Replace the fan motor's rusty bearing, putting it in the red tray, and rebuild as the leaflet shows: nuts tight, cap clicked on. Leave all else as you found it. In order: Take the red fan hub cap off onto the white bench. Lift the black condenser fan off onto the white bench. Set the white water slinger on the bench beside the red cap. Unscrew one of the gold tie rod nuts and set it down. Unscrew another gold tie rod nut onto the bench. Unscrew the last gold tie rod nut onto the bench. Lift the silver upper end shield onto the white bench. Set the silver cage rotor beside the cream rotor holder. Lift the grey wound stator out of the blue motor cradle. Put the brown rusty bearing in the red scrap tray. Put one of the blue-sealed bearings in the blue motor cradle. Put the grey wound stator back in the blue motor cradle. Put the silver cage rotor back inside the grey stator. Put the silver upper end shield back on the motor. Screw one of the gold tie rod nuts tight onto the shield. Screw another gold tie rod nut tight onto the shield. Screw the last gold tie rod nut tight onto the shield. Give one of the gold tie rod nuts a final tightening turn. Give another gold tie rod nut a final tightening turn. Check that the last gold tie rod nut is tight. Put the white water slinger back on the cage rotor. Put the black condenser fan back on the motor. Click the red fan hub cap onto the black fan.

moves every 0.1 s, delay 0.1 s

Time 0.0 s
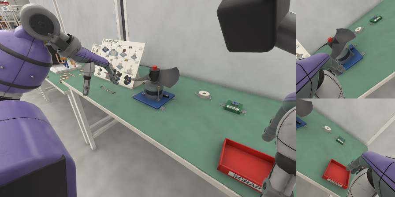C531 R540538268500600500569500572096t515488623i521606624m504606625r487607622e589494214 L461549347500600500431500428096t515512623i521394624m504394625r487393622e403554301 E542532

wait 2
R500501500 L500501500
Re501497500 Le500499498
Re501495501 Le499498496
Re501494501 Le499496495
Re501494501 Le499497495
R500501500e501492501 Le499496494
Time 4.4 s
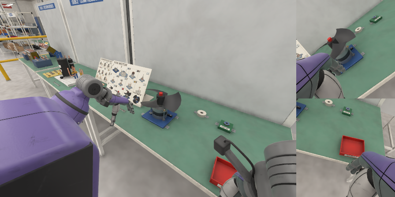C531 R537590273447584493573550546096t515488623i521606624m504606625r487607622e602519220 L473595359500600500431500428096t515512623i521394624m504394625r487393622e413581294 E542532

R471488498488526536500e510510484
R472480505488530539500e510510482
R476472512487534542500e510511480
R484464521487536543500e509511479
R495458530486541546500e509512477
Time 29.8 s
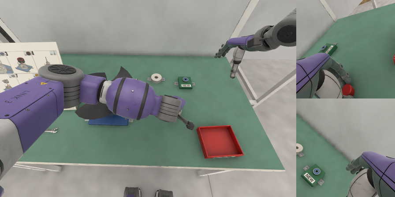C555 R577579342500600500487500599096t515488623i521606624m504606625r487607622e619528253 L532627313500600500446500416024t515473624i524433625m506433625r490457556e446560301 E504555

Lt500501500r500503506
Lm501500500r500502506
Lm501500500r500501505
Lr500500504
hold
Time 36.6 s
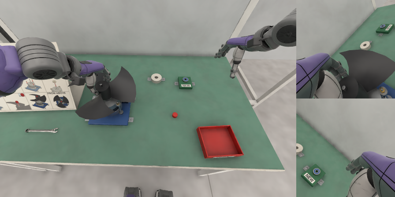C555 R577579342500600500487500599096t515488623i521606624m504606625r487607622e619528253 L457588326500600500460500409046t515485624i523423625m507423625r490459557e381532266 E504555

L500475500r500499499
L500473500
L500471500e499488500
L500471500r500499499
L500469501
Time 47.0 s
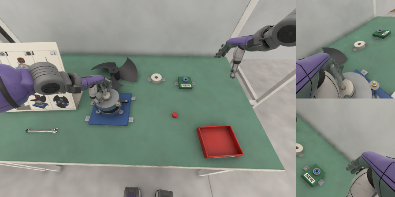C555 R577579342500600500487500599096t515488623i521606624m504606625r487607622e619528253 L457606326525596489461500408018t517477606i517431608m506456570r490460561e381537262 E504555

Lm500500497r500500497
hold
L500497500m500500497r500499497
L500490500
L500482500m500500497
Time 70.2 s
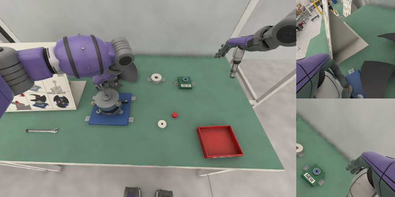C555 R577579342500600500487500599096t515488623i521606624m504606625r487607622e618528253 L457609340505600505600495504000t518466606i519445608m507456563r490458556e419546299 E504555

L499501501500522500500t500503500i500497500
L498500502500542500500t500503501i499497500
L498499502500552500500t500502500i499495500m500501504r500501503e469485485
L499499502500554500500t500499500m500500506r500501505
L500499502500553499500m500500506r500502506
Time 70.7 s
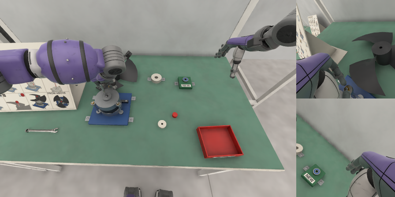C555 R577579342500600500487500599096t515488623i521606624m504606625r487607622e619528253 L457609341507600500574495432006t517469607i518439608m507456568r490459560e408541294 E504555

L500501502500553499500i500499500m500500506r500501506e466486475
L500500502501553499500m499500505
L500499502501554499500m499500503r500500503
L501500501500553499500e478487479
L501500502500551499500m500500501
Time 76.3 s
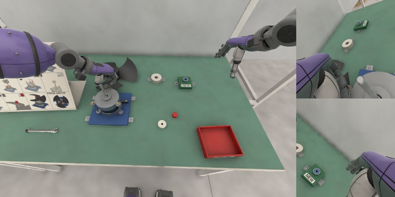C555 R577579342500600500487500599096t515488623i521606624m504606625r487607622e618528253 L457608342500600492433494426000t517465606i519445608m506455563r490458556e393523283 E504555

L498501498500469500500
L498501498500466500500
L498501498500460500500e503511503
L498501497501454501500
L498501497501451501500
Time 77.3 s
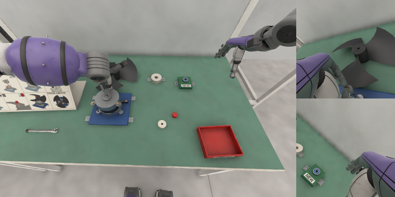C555 R577579342500600500487500599096t515488623i521606624m504606625r487607622e618528253 L456609341508600500570494429000t518465607i519445608m506455563r490458556e407533295 E504555

L501501498500452500500e530512518
L501501498500456500500
L501501498499463500500
L501501499499474501500
L501501499500487501500
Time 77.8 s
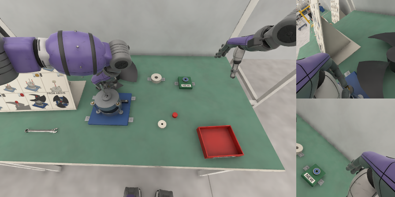C555 R577579342500600500487500599096t515488623i521606624m504606625r487607622e618528253 L457608340506600505600494498000t518466607i519446608m506455563r490458556e419538301 E504555

hold
L500501500
hold
Lt500496498i501504498
Lt500499500i500501500
Lt500501500i500499500
L500501501t500502500i500498500
L499501501500511499500t500503500i500497500
L499500502500531499500t500504501i499497500e484489493
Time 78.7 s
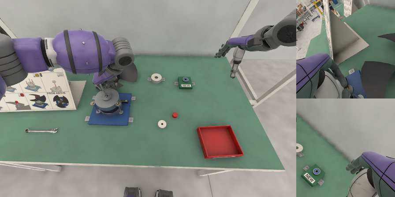C555 R577579342500600500487500599096t515488623i521606624m504606625r487607622e619528253 L457609340505600506600495503002t518467606i519444608m506455563r490458556e419539301 E504555

L498499502500547500500t500503500i499494500m500501502r500501502
L499499502500553500500t500500499m500501506r500501505
L499501501500554500500t500498500r500502507e467487481
L499500502500553500500t500498500m500500506r500501506
L500500502500553500500m500500506r500500505
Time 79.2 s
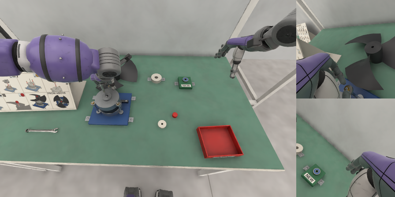C555 R577579342500600500487500599096t515488623i521606624m504606625r487607622e619528253 L456609341507600500568495427007t518469607i518438608m506456568r490460562e404532293 E504555

L501499502500553499500r500500503e470489473
L500499502500554499500
L501499502500554499500m500500501e481488480
L501501502500550499500
L501499502500540499500e497483497
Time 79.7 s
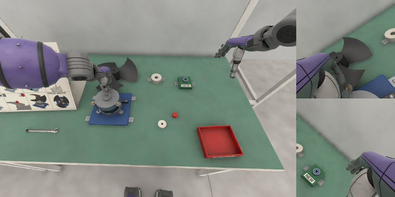C555 R577579342500600500487500599096t515488623i521606624m504606625r487607622e619528253 L457609341502600493472494404006t518468606i518437608m506457574r490460566e393527283 E504555

L501499502500533499500
L501499502500530499500
L500500502500527499500
L500499502501526499500e501508502
L501500501500527500500e498520499
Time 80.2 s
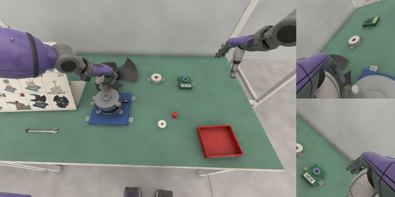C555 R577579342500600500487500599096t515488623i521606624m504606625r487607622e618528253 L457609342500600492430494429006t518468606i518437608m506457574r490460566e394522284 E504555

L501500499500527500500
L501499500500533500500
L502500500500541500500
L503501499500547499500
L503500499500551499500e529512525
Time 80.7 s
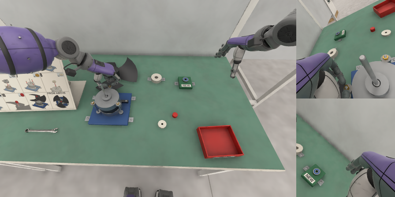C555 R577579342500600500487500599096t515488623i521606624m504606625r487607622e619528253 L458609342495600494401495491006t518468606i518437608m506457574r490460566e399532288 E504555

L502500499500553500500
L502500499500553501500
L501501498500554501500e542505526
L500500498500554501500
L500500498501554501500
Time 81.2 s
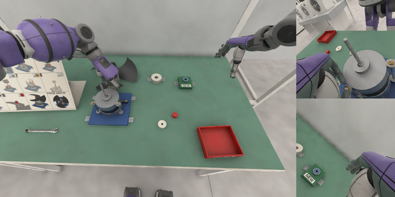C555 R577579342500600500487500599096t515488623i521606624m504606625r487607622e619528253 L458608341494600500428496569006t518468606i518437608m506457574r490460566e418536301 E504555

L500500498501554501500e536497515
L499500498501554502500
L498500499501553502500
L497501499501549502500e514492506
L497500500501541502500
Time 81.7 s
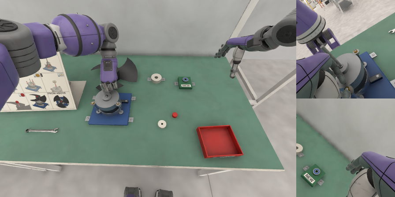C555 R577580342500600500487500599096t515488623i521606624m504606625r487607622e618528253 L458609340497600506523495597005t518468606i518438608m506457574r490460566e431534306 E504555

L498500500501527501500
L499500500500514501500
hold
hold
Lt500498500i500503500
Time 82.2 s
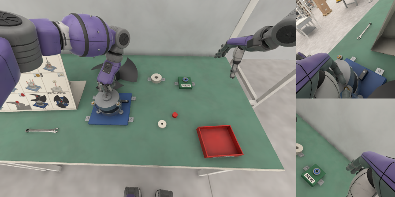C555 R577579342500600500487500599096t515488623i521606624m504606625r487607622e618528253 L458609340498600507547495588006t518468606i518438608m506457574r490460566e432533306 E504555

Lt500495500i501505500
L500500500500499500500i501505500
Lt500501500i501505500
L500501499t500503500i500505500
L500501499500498500500i500505500
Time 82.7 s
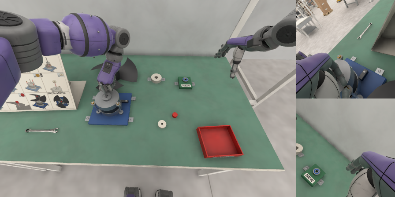C555 R577579342500600500487500599096t515488623i521606624m504606625r487607622e618528253 L458609340497600507546495589001t518467607i519445608m506457574r490460566e432533306 E504555

L500500500500492500500t500499499i500501499
L501500501500483500500t501495498i501502498m500500499r500500499
L501500501500470500500t501494498i501504497m500500497r500500497e497504499
L501500501500459500500t501494498i501506497
L501500502500453500500t500493497m500500497r500500497
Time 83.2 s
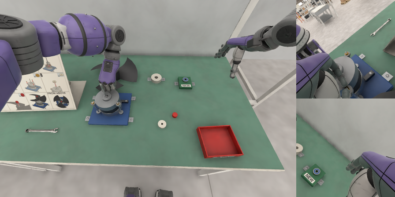C555 R577579342500600500487500599096t515488623i521606624m504606625r487607622e618528253 L458609340495600505507495600000t518466606i519445608m507457571r490460563e430535305 E504555

L500500502500452500500i501507496m500500497r500500497e480504493
L500501502501452500500m500500497
L499501502501451500500m500500497r500500497
L499501502500451499500e465499483
L498501502500451499500m500500497r500499497
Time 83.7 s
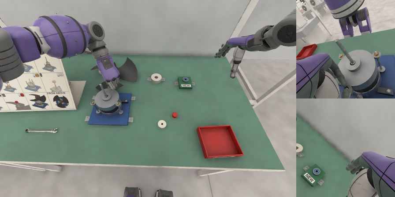C555 R577579342500600500487500599096t515488623i521606624m504606625r487607622e619528253 L459608341492600500428494569000t518466607i519445608m507456567r490460559e417536300 E504555

L498501502500452500500
L497501502500452500500e464494476
L497500501501452499500m500499498r500499499
L497500501501452499500
L496501500500451500500e474485477
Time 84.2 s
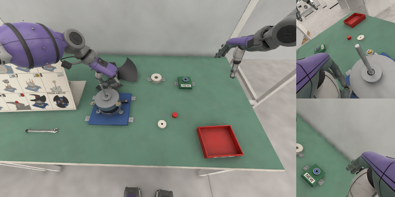C555 R577579342500600500487500599096t515488623i521606624m504606625r487607622e618528253 L458608342495600494402494482000t518465606i519445608m507456563r490458556e399532288 E504555

L496501500500453500500m500499499r500499499e483476484
L497501500501459500500e490474490
L497501499501466500500e493482493
L497501498500470499500
L498501498500471499500
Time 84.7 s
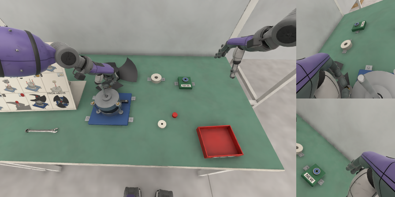C555 R577579342500600500487500599096t515488623i521606624m504606625r487607622e618528253 L457608342500600492430494428000t518465606i519445608m507455563r490457556e393523284 E504555

L498501498500470500500
L498501498500469501500
L498501498500464501500
L498501497500458500500
L498501497501454500500
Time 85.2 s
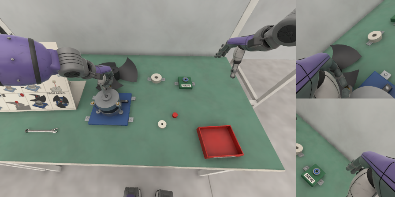C555 R577579342500600500487500599096t515488623i521606624m504606625r487607622e618528253 L457608341506600494494494400000t518465606i519445608m507455563r490457556e393527283 E504555

L498500497501451501500e517510517
L499500497500452501500
L500501497500453501500e527508524
L500501497500452501500
L501501497500452501500e531510522
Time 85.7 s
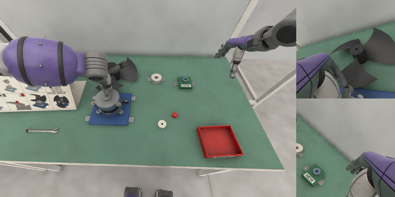C555 R577579342500600500487500599096t515488623i521606624m504606625r487607622e618528253 L456608341508600501572495431000t518466607i519445608m507455562r490457556e405533293 E504555

L501501497499452500500
L501501498499452500500
L502500498499457501500e526511514
L502500499499465501500
L501500499500477501500
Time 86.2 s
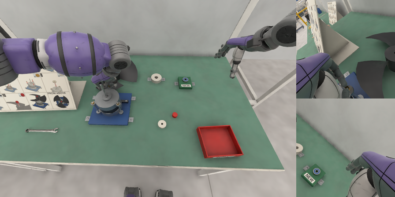C555 R577579342500600500487500599096t515488623i521606624m504606625r487607622e618528253 L457608340506600505600494494001t518466607i519446608m507455562r490457556e418538300 E504555

L501500499500489500500
hold
hold
L500501500t500495498i501505498
L500501501500501500500t500499499i500501499
Lt500501500i500499500
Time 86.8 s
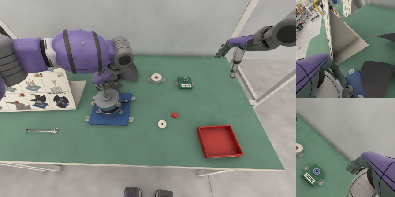C555 R577579342500600500487500599096t515488623i521606624m504606625r487607622e618528253 L457608340505600505600494504001t518466607i519446608m507455562r490457556e420539301 E504555

L500501501500504500500t500502500i500498500
L499501501500522500500t500503500i500498500
L499500502500541500500t500503500i499497500e479488491
L498500501500551500500t500503500i499495500m500501502r500501502
L498500501500553500500t499500500i499495500m500501505r500501505e468485482
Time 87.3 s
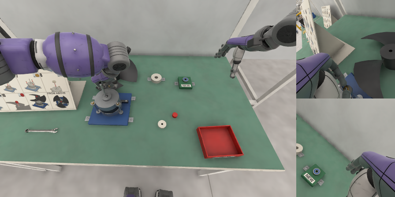C555 R577579342500600500487500599096t515488623i521606624m504606625r487607622e618528253 L457609341507600501586495449007t518470606i518440608m507455564r490458557e412536298 E504555

L499500502500553500500t500499500m500500506r500501505
L500499503500554500500t500498500m500500506r500501506
L500500502500554499500m500500506r500501505e468489473
L500500502500553499500m500501504r500501504
L501500502500554499500m499501503e477488477
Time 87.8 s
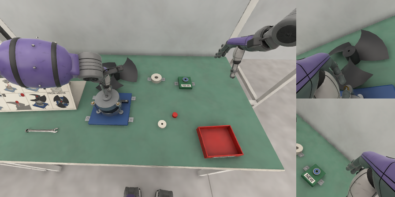C555 R577579342500600500487500599096t515488623i521606624m504606625r487607622e619528253 L457609342505600494507494400006t518468606i518438608m507456573r490460565e396530286 E504555

L501501501500552499500
L501499502500545499500m500500501r500500501e493483493
L501499502500536499500
L501499502500531499500e505482506
L500499502500529499500e505490505
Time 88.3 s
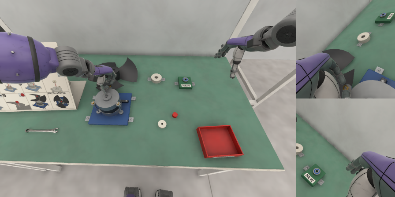C555 R577579342500600500487500599096t515488623i521606624m504606625r487607622e618528253 L457609341501600492444494418006t518468606i518438608m506457574r490460566e394522284 E504555

L500499502500528499500e501505501
L501499501500527500500e499518499
L501502499500528500500
L501500500500533500500
L502499500500539500500
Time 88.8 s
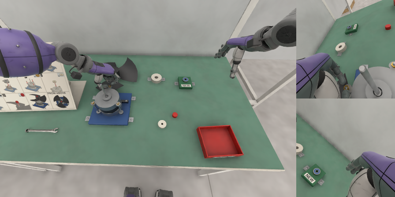C555 R577579342500600500487500599096t515488623i521606624m504606625r487607622e619528253 L457609342497600493410494456006t518468606i518438608m506457574r490460566e395529285 E504555

L503500499500546499500
L503500499500550499500e527513524
L502500499500553500500
L502500499500554501500
L501500498500554501500e542504526
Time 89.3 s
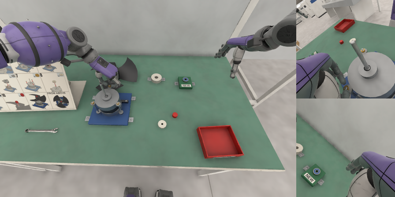C555 R577579342500600500487500599096t515488623i521606624m504606625r487607622e619528253 L458609341493600498414495551006t518468606i518438608m506457574r490460566e409536296 E504555

L501501498500554501500
L500500499500553501500
L499501498500554501500e536498516
L499500498501554501500
L498499499501554502500
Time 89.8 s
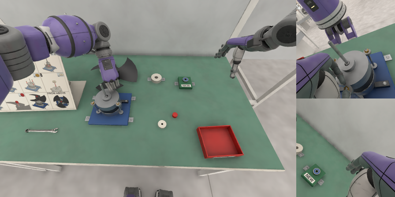C555 R577579342500600500487500599096t515488623i521606624m504606625r487607622e618528253 L459609340496600504492495600006t518468606i518438608m506457574r490460566e427536304 E504555

L498500499501551502500e516491506
L498500500501543502500
L498500500501532501500
L499500500500516501500
L499500500
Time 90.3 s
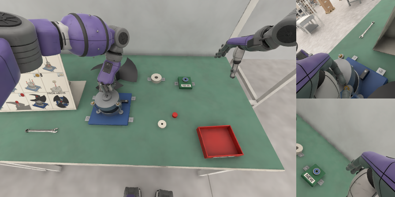C555 R577579342500600500487500599096t515488623i521606624m504606625r487607622e619528253 L458609340498600507547495588006t518468606i518438608m506457574r490460566e432533306 E504555

hold
hold
Lt500496500i501505500
L500500500500499500500t500495500
Li501505500
Lt500502500i500505500
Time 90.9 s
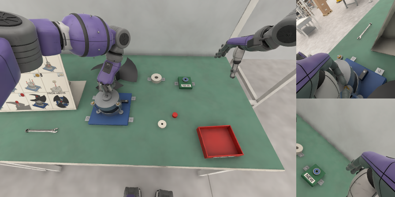C555 R577579342500600500487500599096t515488623i521606624m504606625r487607622e618528253 L458609340497600507546495589001t517466607i519442608m506457574r490460566e432533306 E504555

Li500505500
L499500500500498500500t500501499i500501499
L500500501501492500500t500497498i500502498m500500499r500500499
L501500501500483500500i501502498m500500497r500500497
L501500501500470499500t501497499i501503498e498504499
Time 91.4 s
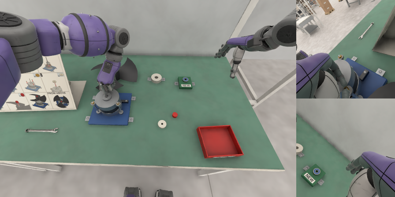C555 R577579342500600500487500599096t515488623i521606624m504606625r487607622e619528253 L458609340497600507539495592000t517466606i519445608m507457573r490460566e432534306 E504555

L501500501500460500500i501504498m500500497r500500497
L501500502500454500500t500497499m500500497r500500497
L501501502500453500500m500500497r500500497
L500501502500453500500m500500497r500500497e475501491
L500501502500454500500
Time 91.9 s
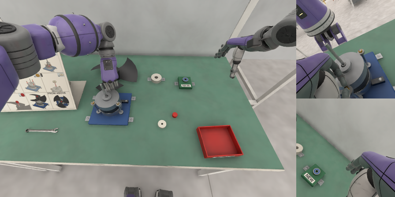C555 R577579342500600500487500599096t515488623i521606624m504606625r487607622e618528253 L459609341493600502458495591000t518466606i519445608m507456568r490460560e425536303 E504555

L499501502500453500500m500499498r500499498
L499501502501454499500e464498481
L498501502501453499500
L498500502501453500500
L498501502500453500500e466492476
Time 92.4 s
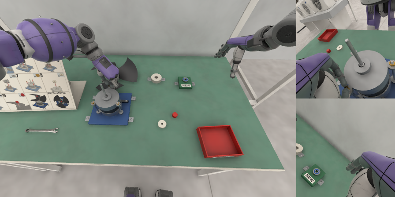C555 R577580342500600500487500599096t515488623i521606624m504606625r487607622e618528253 L458609342493600496404494528000t518465606i519445608m507455566r490459558e406535294 E504555

L497501501500453499500
L497500501501453499500
L497501501501456500500e480484481
L497501500501462500500e488478489
L498501499500468500500
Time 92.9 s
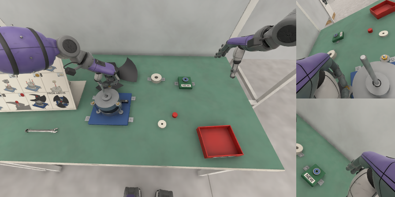C555 R577579342500600500487500599096t515488623i521606624m504606625r487607622e618528253 L458609343497600493410494457000t518465606i519445608m507455566r490459558e395527285 E504555

L498501499500471500500e498479498
L498501499500473500500
L499501498500473500500
L499501498500473500500
L499501498500471500500e496508496
